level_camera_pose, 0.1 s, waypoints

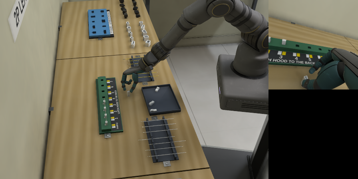R -28 812 1008, -17 92 -36, -91 0 41, 9, tips 13 24 105, 13 54 105, 6 36 62. Base. Camera 1647, 0 63 78, 100 0 0
R493703502483592464409500541009t500500500i500500500m500500500 B500500500

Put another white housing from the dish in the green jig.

R494703501488599491438500578009 B501500500
